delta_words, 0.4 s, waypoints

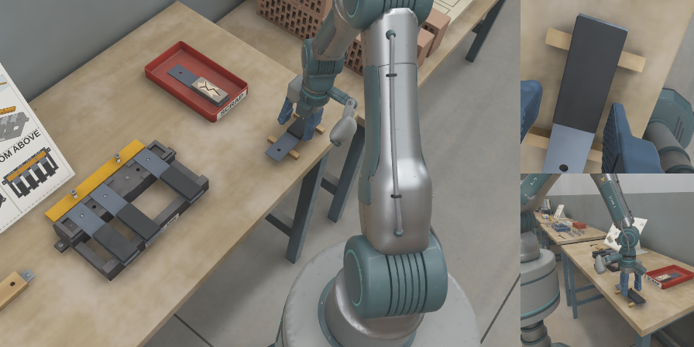R 178 1057 839, 0 100 -1, 78 -1 -63, 57. Base. Camera 1093, 5 83 56, 100 -6 0

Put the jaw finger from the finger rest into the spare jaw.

R left 3 down 13 away 2 tipaway 0 B500500500
